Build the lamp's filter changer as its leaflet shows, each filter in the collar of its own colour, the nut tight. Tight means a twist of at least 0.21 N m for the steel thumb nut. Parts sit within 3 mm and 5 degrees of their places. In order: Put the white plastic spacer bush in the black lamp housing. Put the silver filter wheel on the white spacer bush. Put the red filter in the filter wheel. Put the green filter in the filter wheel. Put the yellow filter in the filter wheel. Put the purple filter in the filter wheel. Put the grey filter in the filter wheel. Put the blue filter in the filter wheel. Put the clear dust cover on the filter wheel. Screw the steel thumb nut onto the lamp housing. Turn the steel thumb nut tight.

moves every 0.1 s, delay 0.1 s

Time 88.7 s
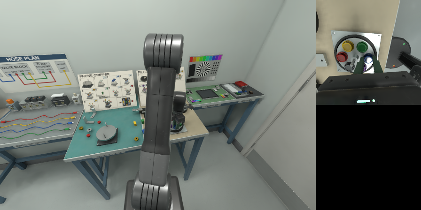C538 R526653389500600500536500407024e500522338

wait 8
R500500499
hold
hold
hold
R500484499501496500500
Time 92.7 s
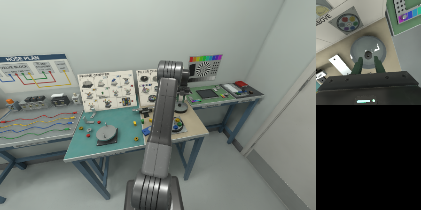C538 R542644448500600500599500486033e509550369

R499506499500500499506
R499513498
R499518498
R499517498
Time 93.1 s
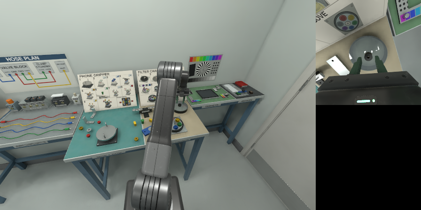C538 R542649448500600500599500486039e509551371

R499513499
R499507499
hold
hold
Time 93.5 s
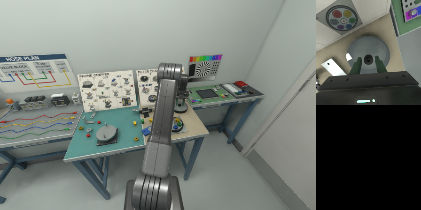C538 R542653448500600500599500486039e509553372

hold
R500499499500500500461
hold
hold
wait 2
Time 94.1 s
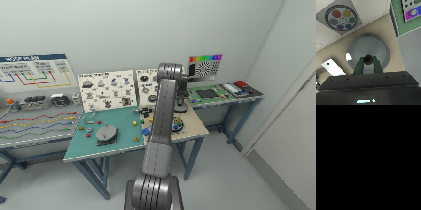C538 R542653448500600500599500486026e509553372

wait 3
R499482500
R499464499
R497452493
R494453484
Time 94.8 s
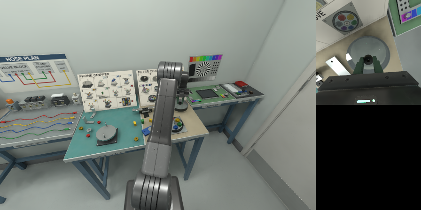C538 R542644448500600500599500486026e508547368

R489464470
R485479457
R482491450
R481496447
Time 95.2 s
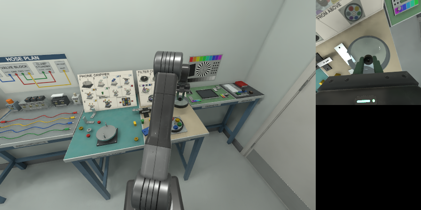C538 R537631434500600500599500486026e504533353

R481499447
R482499448
R482500451
R484502455
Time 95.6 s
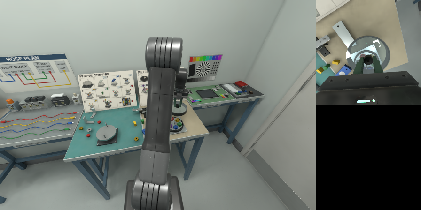C538 R529631412500600500599500486026e499522337

R488505466
R493507478
R497504490
R499500497
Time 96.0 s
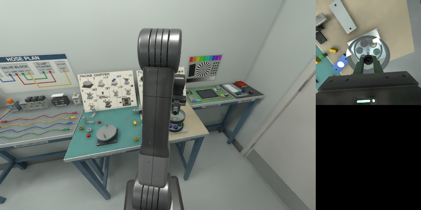C538 R524634399500600500599500486026e498519331

R499499499
hold
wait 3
R501500500
hold
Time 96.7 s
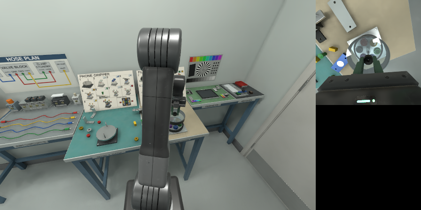C538 R524634399500600500599500486026e498519331

R500499499
hold
hold
R499506499
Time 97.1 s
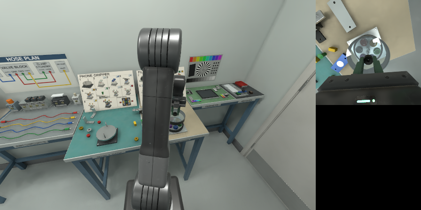C538 R524634399500600500599500486026e498519331

R499514499
R499517499
R500516499
R500512499
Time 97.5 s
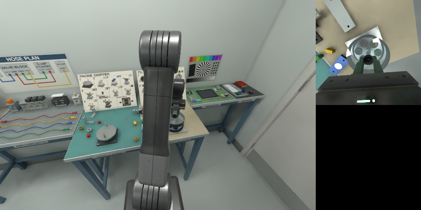C538 R524641399500600500599500486026e498521335

R500509499
R499508499
R500509499
R500509498
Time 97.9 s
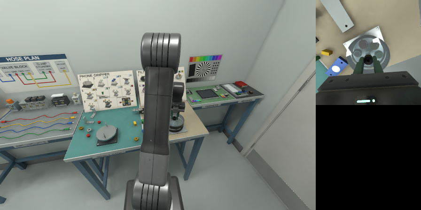C538 R524645399500600500599500486026e499522338

R500509498
R499507499
R499505500
hold
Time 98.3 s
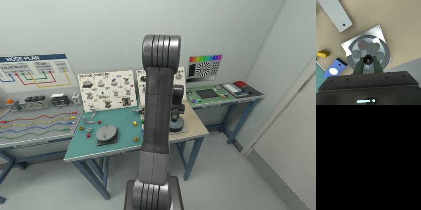C538 R524648399500600500599500486026e499523340

R500500499
hold
hold
R500500499500500500513
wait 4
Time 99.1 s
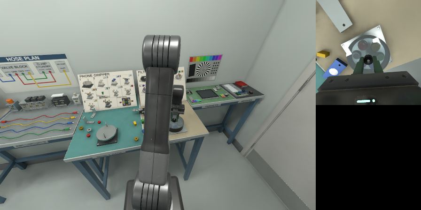C538 R524649399500600500599500486039e499523340

hold
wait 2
R499482499501494500500
R496466499501489500500
R481463497500487500500
